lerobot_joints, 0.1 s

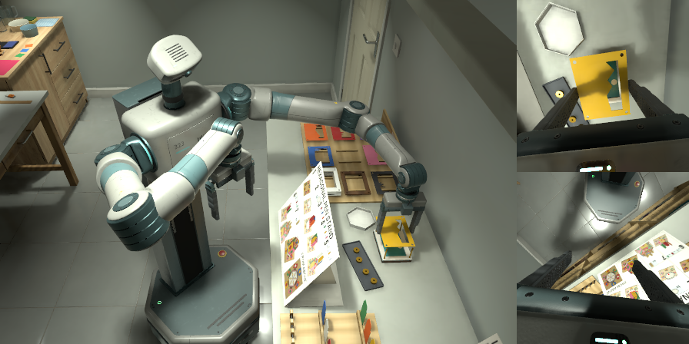R joints 113 22 -82 132 -64 88 -69, 359 -45 336, 0 0 -100, 0 100 0, 128. L joints 76 48 -78 77 80 -90 -17, 689 408 94, -1 0 -100, 70 71 0, 104. Torso joints 740. Base. Camera 1036 -586 1227, -54 52 -67, 71 71 -3
{"right_j1.pos": 112.6, "right_j2.pos": 22.2, "right_j3.pos": -82.4, "right_j4.pos": 132.1, "right_j5.pos": -63.8, "right_j6.pos": 87.8, "right_j7.pos": -69.2, "right_grip.pos": 100, "left_j1.pos": 75.7, "left_j2.pos": 48.0, "left_j3.pos": -77.7, "left_j4.pos": 76.9, "left_j5.pos": 80.4, "left_j6.pos": -89.5, "left_j7.pos": -16.5, "left_grip.pos": 81, "t1.pos": 739.7, "forward.pos": 0.0, "left.pos": 0.0, "turn_left.pos": 0.0}

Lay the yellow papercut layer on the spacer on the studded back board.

{"right_j1.pos": 112.7, "right_j2.pos": 22.0, "right_j3.pos": -82.4, "right_j4.pos": 132.1, "right_j5.pos": -63.7, "right_j6.pos": 87.7, "right_j7.pos": -69.1, "right_grip.pos": 100, "left_j1.pos": 76.7, "left_j2.pos": 44.7, "left_j3.pos": -78.8, "left_j4.pos": 73.0, "left_j5.pos": 80.2, "left_j6.pos": -88.4, "left_j7.pos": -17.0, "left_grip.pos": 78, "t1.pos": 739.4, "forward.pos": 0.0, "left.pos": 0.0, "turn_left.pos": 0.0}
